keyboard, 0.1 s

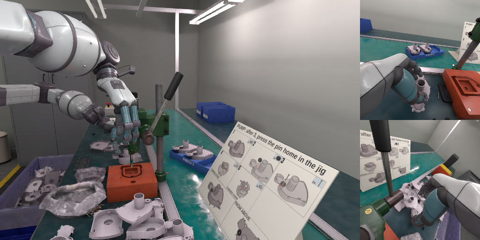R -165 204 678, -1 100 -1, 56 0 -83, 72, tips 21 12 154, 30 104 155, 6 104 155. L -251 398 1050, 29 78 -56, -89 0 -46, 53, tips 21 -21 153, 34 -94 155, 9 -94 154. Base. Camera 1231, 0 23 97, 100 -1 0

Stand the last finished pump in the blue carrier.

L> x1
